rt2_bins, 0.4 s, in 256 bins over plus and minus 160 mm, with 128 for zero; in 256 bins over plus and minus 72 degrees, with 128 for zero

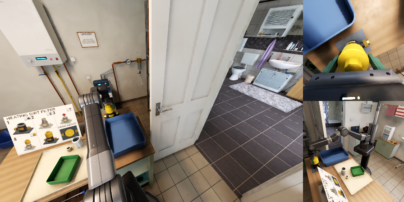R 774 -258 125, 0 0 -100, 66 75 0, 88. Base. Camera -100 -59 779, 61 -54 -58, -66 -75 0

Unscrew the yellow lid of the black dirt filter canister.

0 128 128 129 128 128 46 50 128 128 128
